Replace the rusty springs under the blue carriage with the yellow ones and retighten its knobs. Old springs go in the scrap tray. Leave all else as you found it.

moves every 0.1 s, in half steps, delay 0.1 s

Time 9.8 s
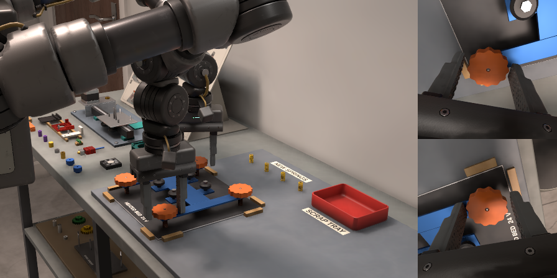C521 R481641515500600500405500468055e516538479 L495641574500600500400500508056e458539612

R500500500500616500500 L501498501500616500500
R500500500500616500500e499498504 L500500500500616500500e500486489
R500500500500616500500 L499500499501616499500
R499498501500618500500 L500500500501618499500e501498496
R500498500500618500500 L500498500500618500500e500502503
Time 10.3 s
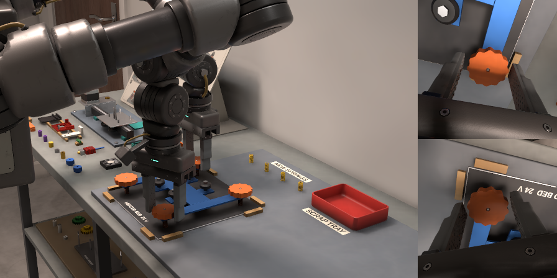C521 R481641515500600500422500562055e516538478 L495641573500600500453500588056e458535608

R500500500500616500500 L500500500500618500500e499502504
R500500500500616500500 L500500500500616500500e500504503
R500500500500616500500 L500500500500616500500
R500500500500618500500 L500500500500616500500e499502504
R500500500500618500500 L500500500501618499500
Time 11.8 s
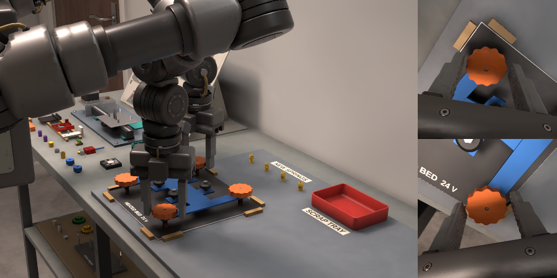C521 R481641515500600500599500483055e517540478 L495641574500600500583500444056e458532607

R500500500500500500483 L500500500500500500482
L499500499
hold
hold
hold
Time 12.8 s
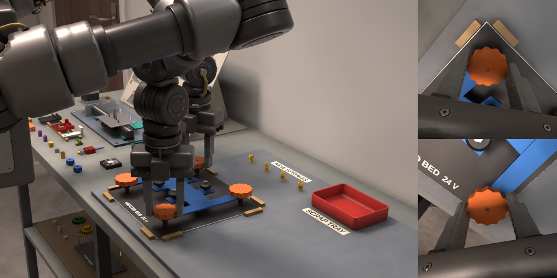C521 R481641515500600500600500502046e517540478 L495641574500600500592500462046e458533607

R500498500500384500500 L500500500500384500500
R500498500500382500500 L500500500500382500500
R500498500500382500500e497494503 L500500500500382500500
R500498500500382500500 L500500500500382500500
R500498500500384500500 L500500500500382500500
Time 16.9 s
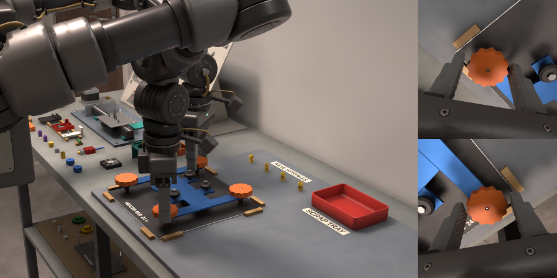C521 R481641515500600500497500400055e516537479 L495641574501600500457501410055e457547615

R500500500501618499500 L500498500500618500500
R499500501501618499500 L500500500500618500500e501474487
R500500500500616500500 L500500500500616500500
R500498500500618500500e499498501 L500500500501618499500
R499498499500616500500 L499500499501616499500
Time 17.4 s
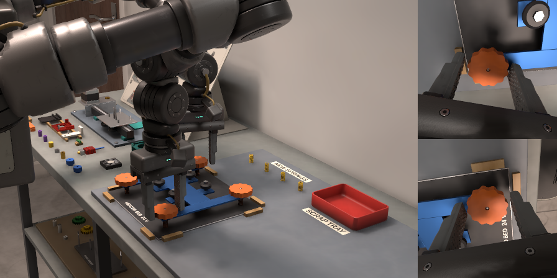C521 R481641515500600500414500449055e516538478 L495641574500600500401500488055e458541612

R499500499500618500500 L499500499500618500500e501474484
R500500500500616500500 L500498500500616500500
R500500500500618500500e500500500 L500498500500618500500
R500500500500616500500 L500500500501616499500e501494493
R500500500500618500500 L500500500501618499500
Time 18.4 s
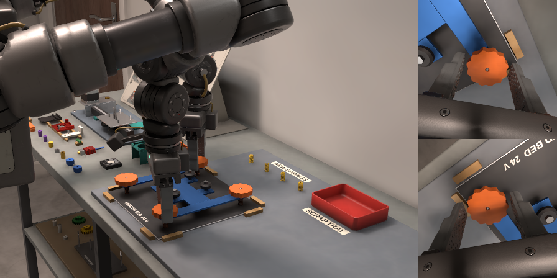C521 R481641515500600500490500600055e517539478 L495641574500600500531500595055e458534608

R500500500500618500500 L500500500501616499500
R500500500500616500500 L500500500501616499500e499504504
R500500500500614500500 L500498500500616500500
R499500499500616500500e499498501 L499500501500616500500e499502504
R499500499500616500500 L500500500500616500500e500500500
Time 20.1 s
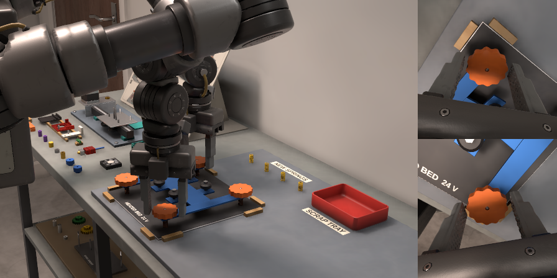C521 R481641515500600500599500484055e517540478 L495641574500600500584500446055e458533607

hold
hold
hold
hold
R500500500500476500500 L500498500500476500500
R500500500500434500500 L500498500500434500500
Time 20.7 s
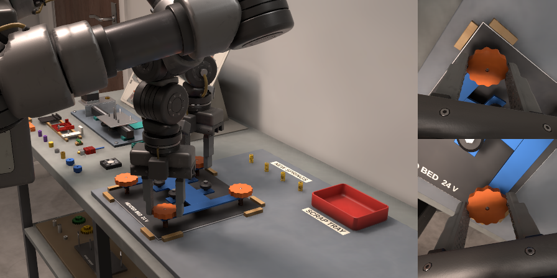C521 R481641515500600500599500483046e517540478 L495641574500600500584500446046e458533607

R500500500500398500490e499494501 L500498500500398500500
R500500500500386500500 L500498500500386500500
R500500500500384500500 L500498500500384500500
R499500499500384500500 L500498500500384500500
R499500499500382500500e497496503 L500498500500382500500
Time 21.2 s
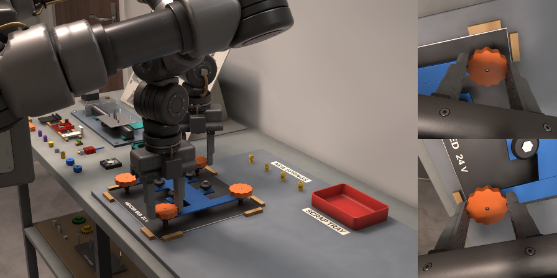C521 R481641515500600500582500558046e517539478 L495641574500600500598500521046e458538611

R499500499500382500500 L500498500500382500500
R499500499500384500500 L500498500500384500490
R499500499500384500500e497496503 L500498500500386500500
R499500499500384500500 L500498500500384500500
R499500499500384500500 L500498500499384499500e499518507
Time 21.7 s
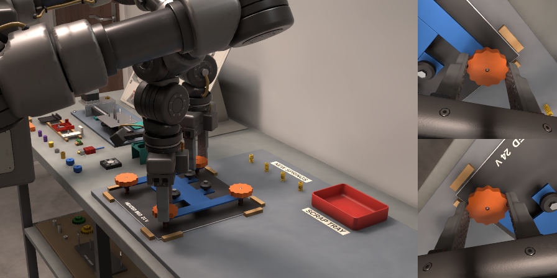C521 R481641515500600500494500600046e517538478 L495641574500600501535499594046e457544614

R499500499500384500500 L500498500499382499500
R499500499500382500500 L500498500499382499500e497502506
R499500499500382500500 L500498500499382499500
R499500499500384500500e497494506 L500498500499384499500e496504504
R499500499500382500500 L500498500499384499500e499496501
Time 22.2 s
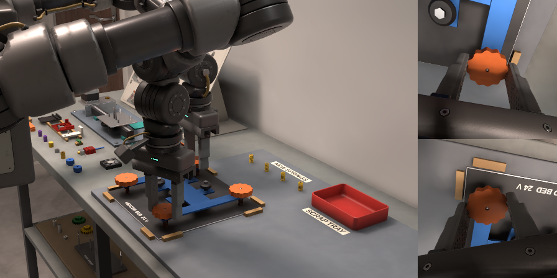C521 R481641515500600500413500549046e516538478 L495641574500600501439499580046e457548615

R499500499500382500500 L500498500499382499500
R499500499500384500500 L500498500499384499500e497492503
R499500499500382500500 L500498500499382499500e497492503
R499500499500384500500 L500498500499384499500
R499500499500384500500 L500498500499384499500e499498501
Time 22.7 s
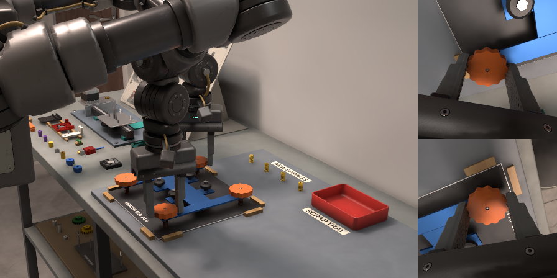C521 R481641515500600500412500453046e516537479 L495641574500600500400500491046e457547615

R499500499500384500500 L500498500499384499500
R499500499500382500500e499496501 L500498500499384499500e499498501
R500500500500382500500 L500498500500384500500e499496501
R500500500500384500500 L500498500500384500500
R500500500500408500500 L500498500500406500500e499506504
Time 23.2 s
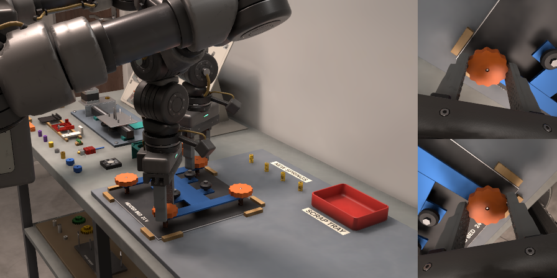C521 R481641515500600500493500400046e516536479 L495641574500600500453500412046e457547615

R500500500500450500500 L500498500500448500500
R500500500500482500500
hold
hold
hold
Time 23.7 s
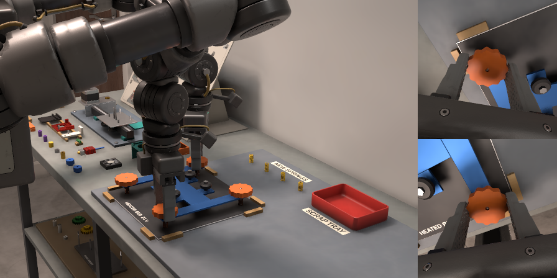C521 R481641515500600500535500406046e516536479 L495641574500600500494500400046e457549616

hold
hold
L500496500
hold
hold
R500500500500500500510 L500496500500500500510
hold
hold
R499500499
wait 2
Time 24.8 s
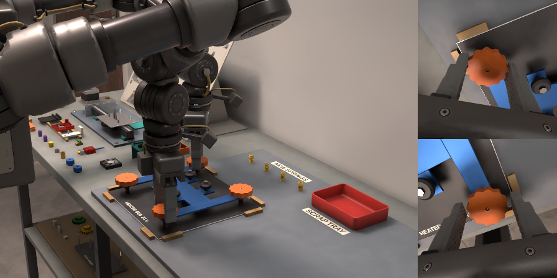C521 R481641515500600500535500406056e516536479 L495641574500600500494500400046e457548616

hold
hold
R500500500500524500500 L500502500500524500500
R500500500500568500500e500498500 L499500499500566500500
R500500500500602500500 L499500499500602500500
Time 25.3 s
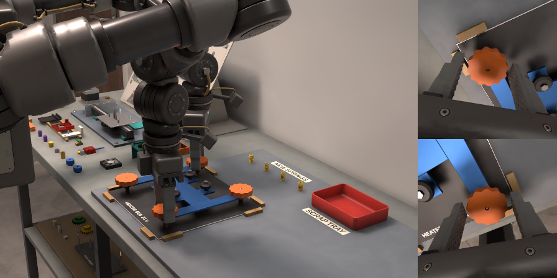C521 R481641515500600500524500403056e516537479 L495641574500600500484500401056e457548616

R500500500500616500500 L499500499500616500500
R500500500500616500500e501500499 L500500500501618499500e500474492
R500500500500616500500 L500498500501616499500
R500498500501616499500 L500498500500616500500
R497500500501616499500 L500500500500616500500e500474489
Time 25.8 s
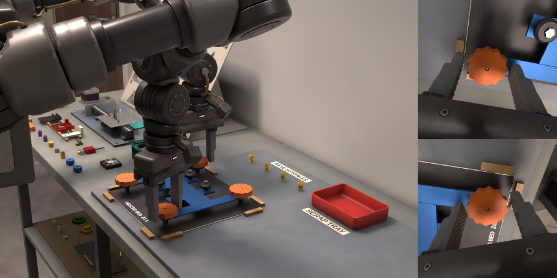C521 R481641515500600500433500426056e516537479 L495640574500600501409501459056e457543613

R500500500500616500500 L500500500500616500500
R500500500500618500500e500498500 L500500500500616500500
R500500500500618500500 L500500500500616500500
R500500500500616500500 L500498500501616499500
R500500500500618500500e501502499 L499498499500618500500
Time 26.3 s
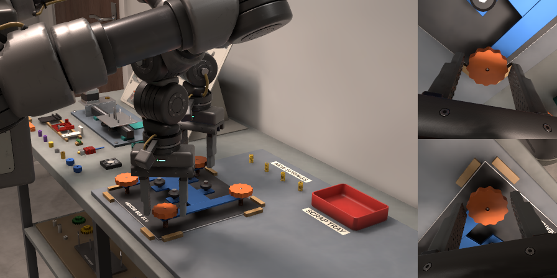C521 R481641515500600500401500517056e516537479 L495641574500600500416500555056e458537610

R500498500500618500500 L500500500500618500500e501488490
R499498499500616500500 L500500500500616500500
R500500500500616500500 L500500500500616500500e499502504
R500500500500618500500 L500498500500618500500
R500500500500618500500e499500501 L500500500500618500500e499504504
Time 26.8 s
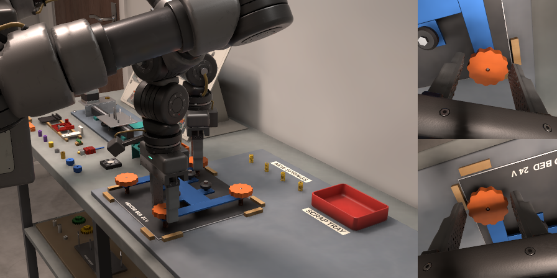C521 R481641515500600500462500592056e516538478 L495640573500600500501500600056e458534608

R500500500500618500500 L500500500501618499500
R500500500500618500500 L500500500501618499500e500504503
R500500500500616500500 L500498500500616500500
R500500500500616500500 L500500500500616500500e500500500
R500500500500616500500 L500500500500616500500e499502504
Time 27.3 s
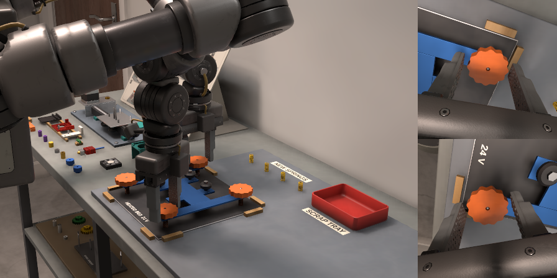C521 R481641515500600500558500581056e517539478 L495640574500600500586500552056e458534608

R499500499500616500500 L500500500500616500500e499504504
R499500499500618500500 L499500501500618500500e499502504
R499500501500616500500 L499500501500616500500
R500498500500592500500e499496501 L500500500500592500500
R500500500500548500500 L501500499500550500500
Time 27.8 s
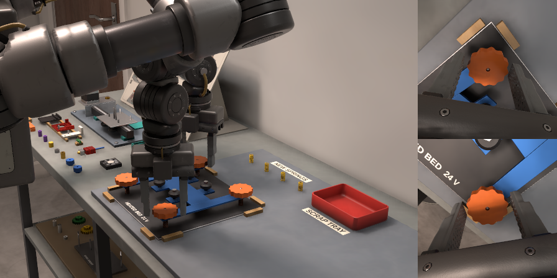C521 R481641515500600500600500496056e517540478 L495641574500600500590500457056e458534608

R499500499500516500500
L499498499
hold
R500500500500500500482 L500500500500498500482
L500500500
hold
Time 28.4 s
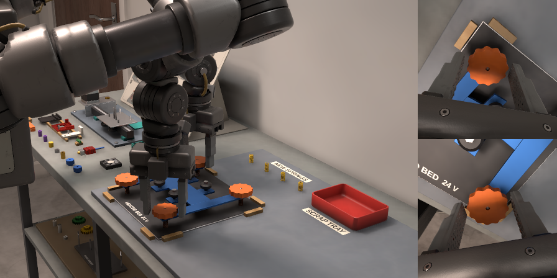C521 R481641515500600500598500483056e517539478 L495640574500600500584500445056e458533607

hold
R500500500500492500500 L499500499500494500500
R500500500500454500500 L499500499500456500500
R500500500500414500500 L499500499500414500500
R500498500500390500500e499496501 L500500500500388500500
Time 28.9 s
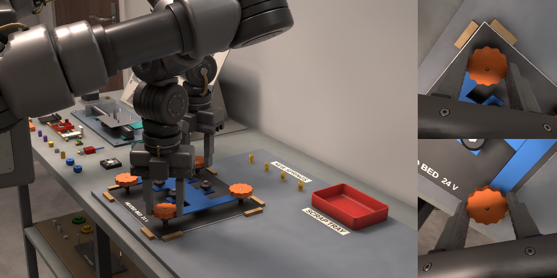C521 R481641515500600500600500494046e517539478 L495641574500600500589500454046e458533608

R500498500500384500500 L500500500500382500500
R500498500500382500500 L500500500500382500500
R500498500500382500500e499496499 L500500500500382500500
R500498500500382500500 L500500500500382500500
R499498499500384500500 L500500500499384499500
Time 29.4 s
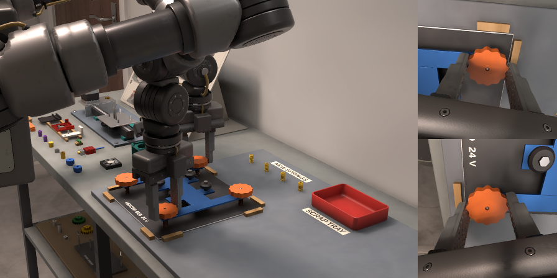C521 R481641515500600500569500573046e517539478 L495640574500600500592500539046e458540612

R499498499499382499500e497494506 L500500500499382499500e497518511
R499498499499382499500 L500500500499382499500
R499498499500384500500 L500500500499384499500
R499498499500382500500e496494504 L500500500499382499500
R499498499500384500500 L500500500497384500500e497512508
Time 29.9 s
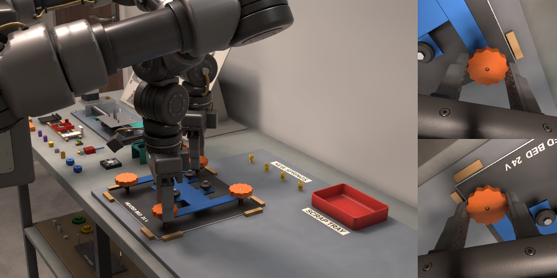C521 R481641515500600500475500597046e517539478 L495640574500600501516499599046e457545614

R499498499499382499500 L500500500497384500500e497502506
R499498499499384499500 L500500500499384499500
R499500499499384499500 L500500500499382499500e499498501
R500500497500382500500 L500500500499382499500
R500498497499382499500 L500500500499382499500e497502506
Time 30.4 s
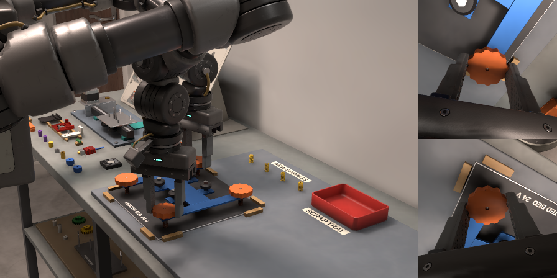C521 R481641515500600500402500522046e516538478 L495640574500600501419500558046e457547615

R500498497499382499500 L500500500499382499500e499498501
R500500497500382500500 L500500500499382499500
R501500499500384500500e497492503 L500500500499384499500e499498501
R501498499499384499500 L500500500499384499500e499496501
R501498499501382499500 L500500500500384500500e500500500
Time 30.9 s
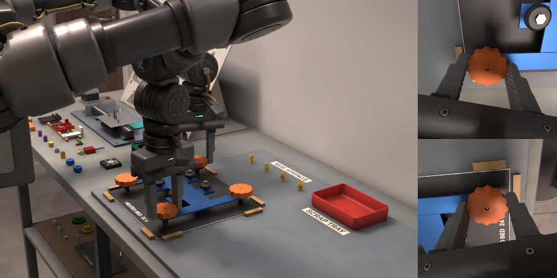C521 R481641515499600500430500429046e516537478 L495640573500600500407500462046e457547615

R501500499500382500500 L500500500500382500500e499496501
R501498499500382500500 L500500500500382500500
R501498499501390499500 L500500500500390500500e500510503
R500498500501428499500 L500500500500430500500
L500500500500470500500
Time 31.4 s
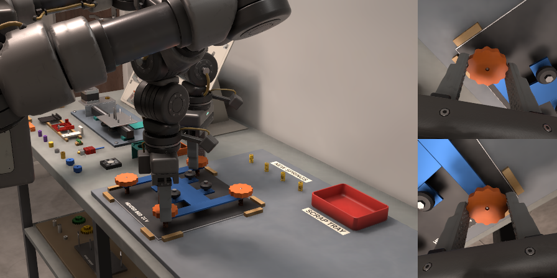C521 R481641515500600500522500402046e516536479 L495640573500600500481500402046e457548616

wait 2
R500500500500500500500
hold
R500500500500500500510 L500500500500500500510
R500500500500500500509 L500500500500500500509
hold
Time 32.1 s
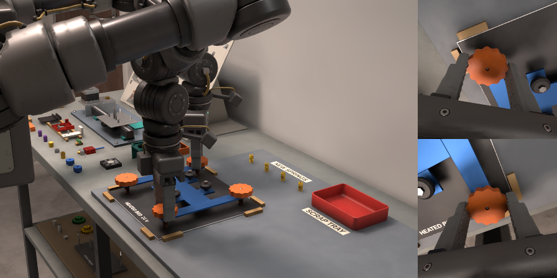C521 R481641515500600500534500406048e516536479 L495640573500600500495500400046e457549616

hold
hold
hold
R500498500500524500500 L500500500500524500500
R500498500500566500500 L500498500500568500500
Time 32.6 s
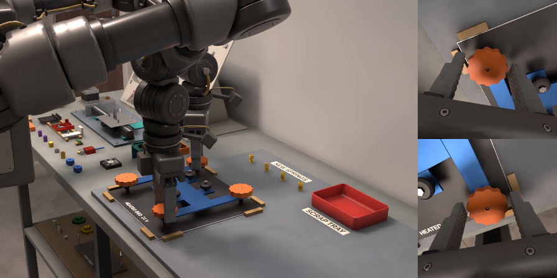C521 R481641515500600500533500406055e516536479 L495640573500600500493500400055e457549616

R500500500500600500500 L500498500500602500500e500478494
R500500500500616500500 L499500499500616500500
R500500500500616500500e499498501 L499500499500616500500
R500500500500618500500 L500500500500616500500
R500500500500618500500 L500500500501618499500e501474487
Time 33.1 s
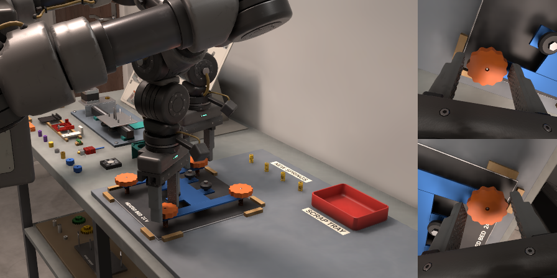C521 R481641515500600500450500414055e516537478 L495640573500600500419500441055e457544614

R499500499500618500500 L499500501501618499500
R499500499500618500500 L500498500500618500500e501470484
R499500499500618500500 L500498500500618500500
R500500500499618499500e497498506 L500498500500618500500
R500500500499616499500 L500500500501616499500
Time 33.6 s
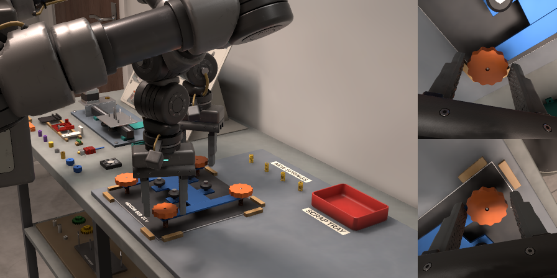C521 R481641515500600500400500497055e516538478 L495640574500600500407500537055e458538611

R501498501500618500500 L499500499500618500500
R500498500500616500500 L499500499500616500500e500490494
R500500500500616500500 L500500500500616500500
R500500500500618500500e499498504 L500500500500618500500e497502503
R500500500500618500500 L500500500501618499500
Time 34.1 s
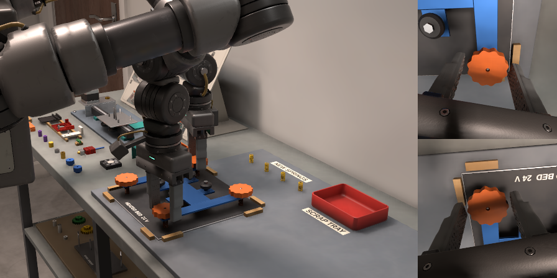C521 R481641515500600500444500583055e516538478 L495640573500600500482500598055e458534608

R500500500500616500500 L500500500501616499500e500504503
R499500499500618500500 L500498500500618500500
R500500500500618500500 L500498500500618500500e499500501
R500500500500618500500 L500500500500618500500e500500500
R500500500500618500500 L500500500500618500500e499502504
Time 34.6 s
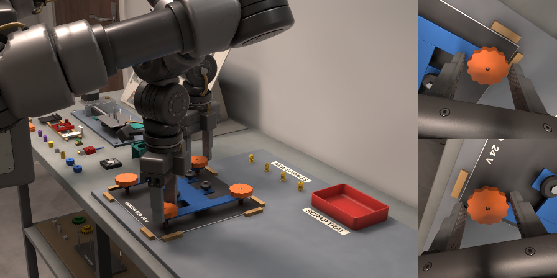C521 R481641515500600500540500592055e517539477 L495640573500600500573500568055e458534608

R500498500500616500500 L500500500500616500500e501502499
R499500499500618500500 L500500500500618500500
R499500499500618500500e499498504 L500500500500618500500e500500500
R500500500500618500500 L500498500501618499500
R499500501500592500500 L500500500500592500500
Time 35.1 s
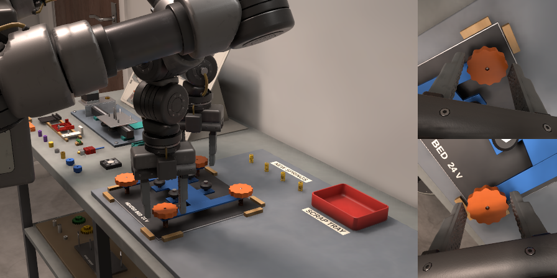C521 R481641515500600500599500515055e517539477 L495640573500600500597500474055e458534608

R499500501499550501500 L500500500500550500500
hold
hold
hold
hold
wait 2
